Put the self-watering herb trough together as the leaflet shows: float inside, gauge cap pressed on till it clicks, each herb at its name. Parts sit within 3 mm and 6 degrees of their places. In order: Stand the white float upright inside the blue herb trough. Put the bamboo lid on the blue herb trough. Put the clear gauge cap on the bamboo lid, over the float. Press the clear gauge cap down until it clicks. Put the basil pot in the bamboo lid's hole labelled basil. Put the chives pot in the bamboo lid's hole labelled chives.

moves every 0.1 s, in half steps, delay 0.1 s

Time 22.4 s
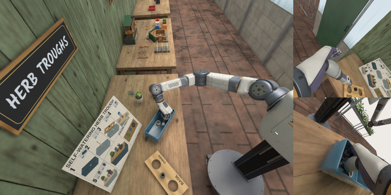C549 R515710379481595476581501441000t515538624i516556626m507544572r490540564l479540558e579663424 L556637226423539550550489586096t515512623i521394624m504394625r487393622l472396602e644686200

Rm500500497r500500497l500500498
Rm500500497l500500498
Rm500500497l500501498
Rm500500497r499501498l500501498
hold
R497500501
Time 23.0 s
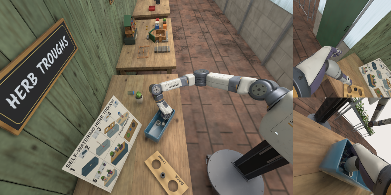C549 R515710379480595476581502441000t515539624i516556626m507544567r490540560l479541554e579663424 L556637226423539550550489586096t515512623i521394624m504394625r487393622l472396602e644686200

R497492501
R498484499t501505498i501494498r500501500
R500476500t501504499i501496499m500500501
R500472500r500501501l501499501
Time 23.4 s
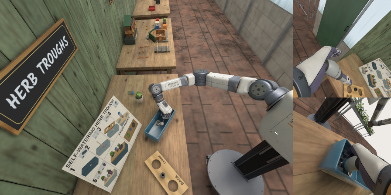C549 R515708379481595476581502441000t515542623i517552625m507544566r490541559l478541554e578663424 L555637226423539550550489586096t515512623i521394624m504394625r487393622l472396602e644686200

R500468500m500500502
R500460500r500500501
R500468500t500503499i500497499
Ri500496499
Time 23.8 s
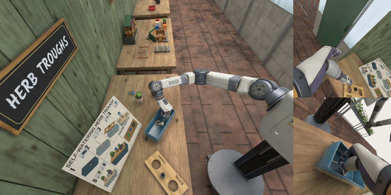C549 R515702379480595476581502441000t515541624i517553625m507544568r490541560l479540555e578661425 L555637226423539550550489586096t515512623i521394624m504394625r487393622l472396602e644686200

Rt500504499m500500499r500500499
Rt501503499l500501499
R500498500i501497499
R499494496494498504500t501499500i500501499m500500502r500500502l500500501
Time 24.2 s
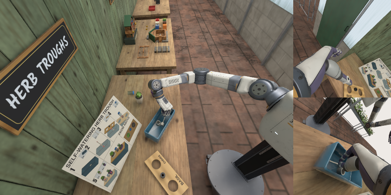C549 R515700379480595476581502441000t515541624i516553625m507544567r490541560l479540554e578660425 L555637226423539550550489586096t515512623i521394624m504394625r487393622l472396602e644686200

R499488491487496506500t500494500i499506500m500500505l500500503
R497484489480492510500t500492500i499508500m500500506r500498504l500498505
R496482486475492511500m500500502r500498504
R496482486477492512500m499500502r500499503
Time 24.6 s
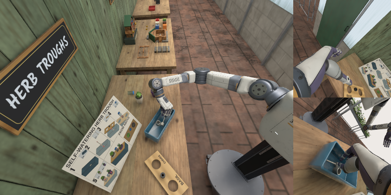C549 R514697376476591466583500444001t515535624i516559625m507544572r490540563l478539558e579660425 L555637226423539550550489586096t515512623i521394624m504394625r487393622l472396602e644686200

R497486489482494509500
R499490491487496506500m500500502r500501501
R498494493491498503500r500501501
R499498497495498503500
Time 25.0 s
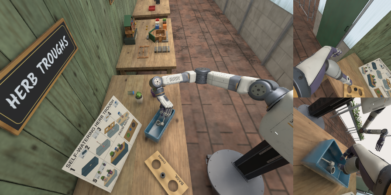C549 R514694374473585454585499447004t515533624i516561625m506544574r490540565l478539559e580661426 L555637226423539550550489586096t515512623i521394624m504394625r487393622l472396602e644686200

R500500500
hold
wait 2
R497512501
R497526501
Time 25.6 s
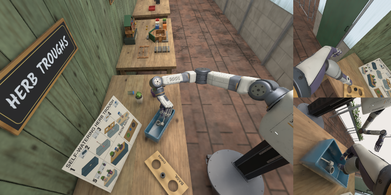C549 R514694373472584453585499448004t515533624i516561625m507544574r490540566l478539559e580661426 L555637226423539550550489586096t515512623i521394624m504394625r487393622l472396602e644686200

R498538499
R498538499
R500534500
R500526500
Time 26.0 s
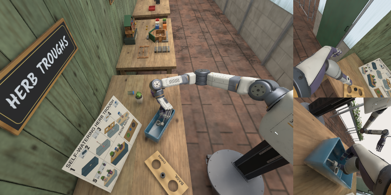C549 R513700373472584453585499448004t515533624i516561625m507544574r490540566l478539559e580664425 L555637226423539550550489586096t515512623i521394624m504394625r487393622l472396602e644686200

hold
hold
R503504499
R503502499m499500501
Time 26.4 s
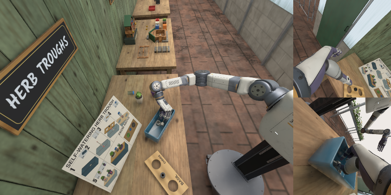C549 R513703374472584453585498448004t515533624i516561625m507543574r490540566l478539559e581665425 L555637226423539550550489586096t515512623i521394624m504394625r487393622l472396602e644686200

R503502499
R503504497m499501501
R503510497
R503512497
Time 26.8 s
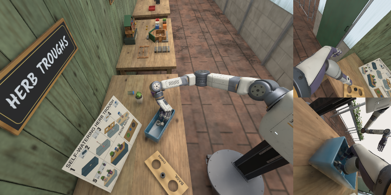C549 R513704374473584453585498448004t515533624i516561625m506543574r490540566l478539559e581665425 L555637226423539550550489586096t515512623i521394624m504394625r487393622l472396602e644686200

R503512499
R503512499
R503512499m500501501
R501512498
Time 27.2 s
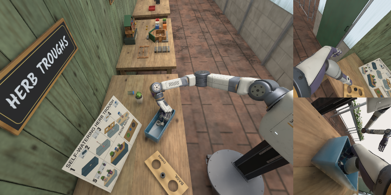C549 R513706374473584453585498448004t515533624i516561625m506543574r490540566l478539559e581666424 L555637226423539550550489586096t515512623i521394624m504394625r487393622l472396602e644686200

R501512498
R501512498m500501501
R500512500
R500508500
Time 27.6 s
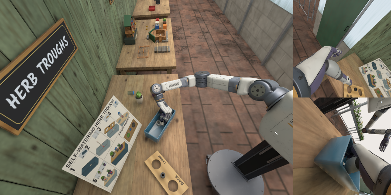C549 R513709373473584453585498448004t515533624i516561625m506544574r490540566l478539559e581667424 L555637226423539550550489586096t515512623i521394624m504394625r487393622l472396602e644686200

R500504500t500499501
hold
hold
Rt500504500i500497500
Rt500506500i500496500m500499500
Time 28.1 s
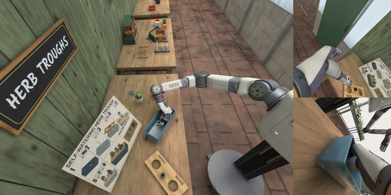C549 R513710373472584453585499448005t515532625i516561625m506544575r490540566l478539559e581668424 L555637226423539550550489586096t515512623i521394624m504394625r487393622l472396602e644686200

Rt500506500i500496500m500499499
Rt500506500i500495500
Rt500506499i500495500
Rt500502499i500498499
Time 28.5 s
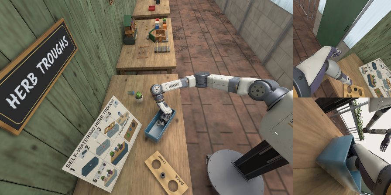C549 R513710373472584453585499448000t515538625i516557626m506543574r490540566l478539559e581668424 L555637226423539550550489586096t515512623i521394624m504394625r487393622l472396602e644686200

Rt501506497i501494497m500500498r500500498l501501499
Rt501506498m500500497r500500497l501501497
Rt501507498i501494498m500500497
Rm500500497r500500497l500500498
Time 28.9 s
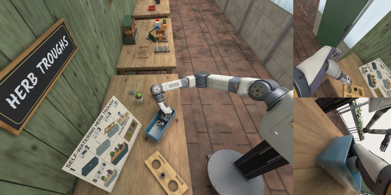C549 R513710373472584453585499448000t515539624i516556625m506543572r490540564l479540557e581668424 L555637226423539550550489586096t515512623i521394624m504394625r487393622l472396602e644686200

Rm500500497r500500497l500500498
Rm500500497
hold
Rm500500497r500501498l500501499
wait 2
R500492500
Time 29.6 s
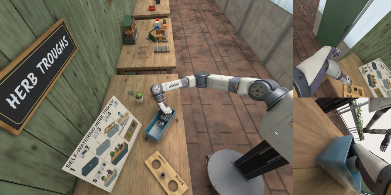C549 R513710373472584453585499448000t515539624i516556625m506544567r490541560l478540554e581668424 L555637226423539550550489586096t515512623i521394624m504394625r487393622l472396602e644686200

R500480500
R498472499
R499470497
R499460497501500498500
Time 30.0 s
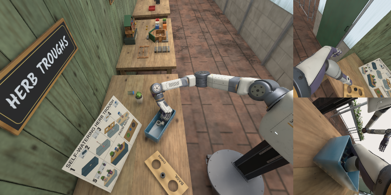C549 R513707373472584453585499448000t515539624i516556625m506544566r490541559l478541554e581667424 L555637226423539550550489586096t515512623i521394624m504394625r487393622l472396602e644686200

R500448500e494478506
R499438502e493472508
R500436500
R500444500
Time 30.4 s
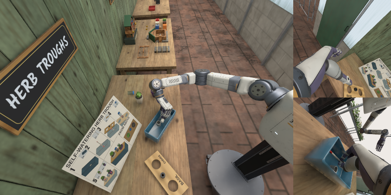C549 R513697373473584453585498448000t515539624i516556625m506544566r490541559l478541554e580662425 L555637226423539550550489586096t515512623i521394624m504394625r487393622l472396602e644686200

R500458500
R500478500
hold
hold
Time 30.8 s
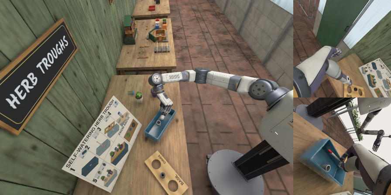C549 R513688373473584453585498448000t515539624i516556625m506544566r490541559l478541554e579660426 L555637226423539550550489586096t515512623i521394624m504394625r487393622l472396602e644686200

hold
hold
R499490496505508497500
R501478492510520495500
R504470480516532490500
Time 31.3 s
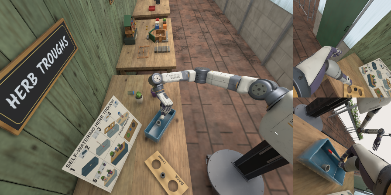C549 R513686373472585456583498445000t515539624i516556625m506544566r490541559l478541554e579659426 L555637226423539550550489586096t515512623i521394624m504394625r487393622l472396602e644686200

R505470470519542485500
R506474462521546480500
R505480459520548477500
R505486458518550476500
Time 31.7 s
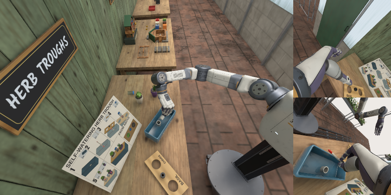C549 R514681367473594477563499423000t515539624i516556625m506544566r490541559l478541554e579656427 L555637226423539550550489586096t515512623i521394624m504394625r487393622l472396602e644686200

R505492459516550476500
R504494461515550473500
R501496465511548472500
R501498465509550471500
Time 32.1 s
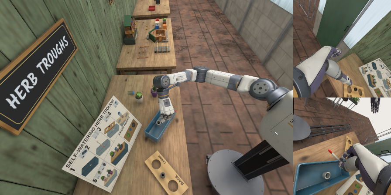C549 R515679360486599496532501405000t515539624i516556625m506544566r490541559l478541554e576656425 L555637226423539550550489586096t515512623i521394624m504394625r487393622l472396602e644686200

R500498466507550471500
R502498467504548470500
R502500469502548469500
R501500471499550470500
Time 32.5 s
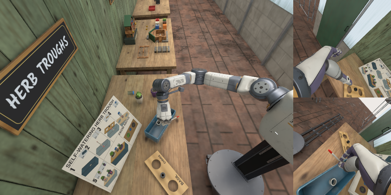C549 R516679353507600502498502400000t515539624i516556625m506544566r490541559l478541554e572657421 L555637226423539550550489586096t515512623i521394624m504394625r487393622l472396602e644686200

R500502473497550470500
R502502473495550471500
R502502473492548472500e508498509
R502502473490548472500
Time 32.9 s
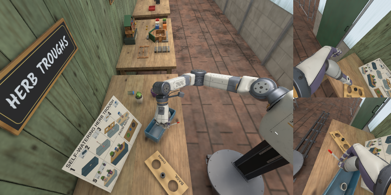C549 R517679347528596493464504407000t515539624i516556625m506544566r490541559l478541554e571659420 L555637226423539550550489586096t515512623i521394624m504394625r487393622l472396602e644686200

R502502473486550472500
R504504474483550474500
R506504475483550475500
R506506475480548477500
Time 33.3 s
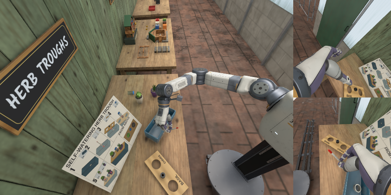C549 R518680341540587472435505424000t515539624i516556625m506544566r490541559l478541554e574658423 L555637226423539550550489586096t515512623i521394624m504394625r487393622l472396602e644686200

R507508473478548478500
R507510473477550480500
R509512473476550482500
R509516471473550485500
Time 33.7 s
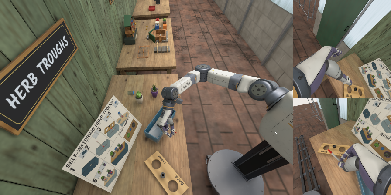C549 R520681334538575446414507450000t515539624i516556625m506544566r490541559l478541554e581657428 L555637226423539550550489586096t515512623i521394624m504394625r487393622l472396602e644686200

R510520470473550487500
R510524470471548491500
R512528470473544493500
R513536466477534495500
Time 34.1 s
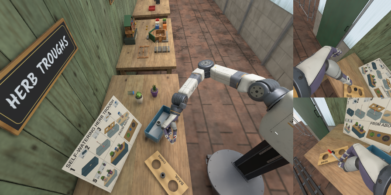C549 R521685327520560423402508481000t515539624i516556625m506544566r490541559l478541554e587654434 L555637226423539550550489586096t515512623i521394624m504394625r487393622l472396602e644686200

R511548466482524496500
R505560472492514498500
R502568480498506499500e509562478
R501558490
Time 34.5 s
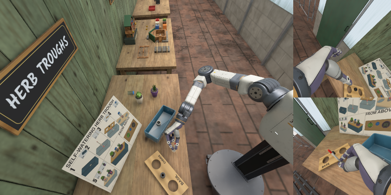C549 R523695320510551415401509494000t515539624i516556625m506544566r490541559l478541554e590664431 L555637226423539550550489586096t515512623i521394624m504394625r487393622l472396602e644686200

R501540496
R500520500
Rt502506498l500500499
hold
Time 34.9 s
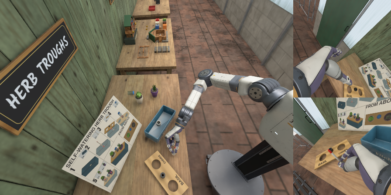C549 R523702320509552415401509495000t515539624i516556625m506544566r490541559l478541554e591670429 L555637226423539550550489586096t515512623i521394624m504394625r487393622l472396602e644686200

hold
hold
R500504500498500499500
R500510500
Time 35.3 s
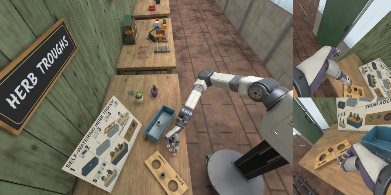C549 R523702320509551415401509495000t516539624i516556625m506544566r490541559l478541553e591670429 L555637226423539550550489586096t515512623i521394624m504394625r487393622l472396602e644686200

R500514500496500499500
R499514502496500499500
R499510502
R499508502
